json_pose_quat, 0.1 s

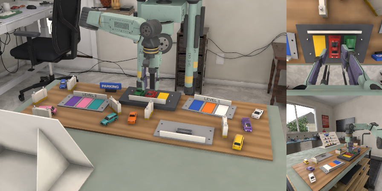R 531 34 81, 0 0 -100, 0 -100 0, 40. Base. Camera 1725 356 646, -86 -26 -45, -28 96 -1
{"arm": {"position": [0.531, 0.034, 0.081], "rotation": [0.000, -1.000, 0.001, -0.001], "gripper": 0.040}, "base": [0.000, 0.000, 0.000]}

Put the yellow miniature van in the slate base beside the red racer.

{"arm": {"position": [0.543, 0.052, 0.096], "rotation": [0.000, -1.000, 0.001, 0.000], "gripper": 0.048}}
